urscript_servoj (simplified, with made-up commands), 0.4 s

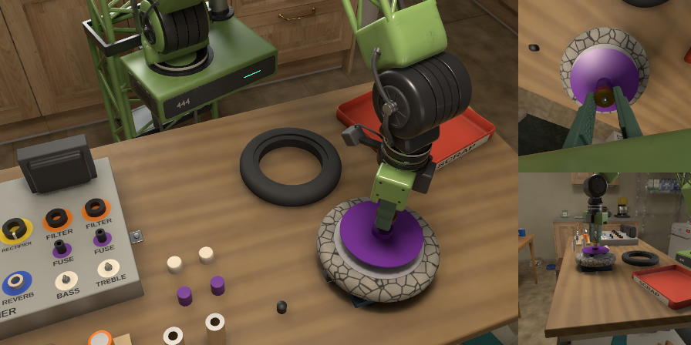R joints 4 31 105 0 44 -33, 806 -46 120, 0 0 -100, -49 87 0, 29. Torso joints 567. Base. Camera 1106 -507 769, -55 40 -73, 58 81 0
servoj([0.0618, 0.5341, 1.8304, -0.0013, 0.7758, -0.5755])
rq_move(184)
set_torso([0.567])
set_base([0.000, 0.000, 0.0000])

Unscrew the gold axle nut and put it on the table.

servoj([0.0627, 0.5298, 1.8340, 0.0005, 0.7734, -1.2450])
rq_move(255)
set_base([0.000, 0.000, -0.0004])
